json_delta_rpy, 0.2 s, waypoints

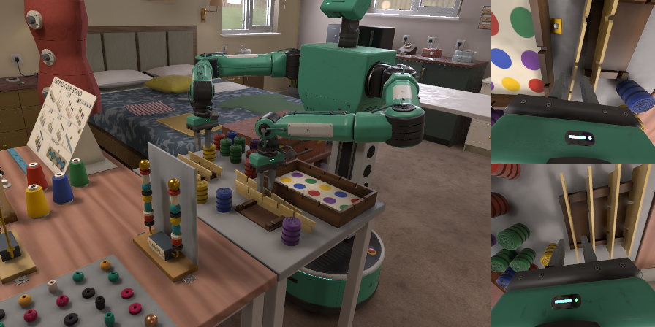R 630 -168 99, 0 0 -100, 100 5 0, 32. L 594 143 47, 0 0 -100, 100 -7 0, 32. Base. Camera 1321 891 591, -59 -70 -41, -77 64 4

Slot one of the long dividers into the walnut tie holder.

{"right": {"position": {"x": -0.1, "y": -0.1, "z": 0.0}}, "left": {"position": {"x": -0.5, "y": -0.1, "z": -16.0}, "rotation": {"roll": 0.0, "pitch": -0.1, "yaw": 0.0}}, "base": {"forward": -0.1, "left": 0.0, "turn_left": 0.0}}
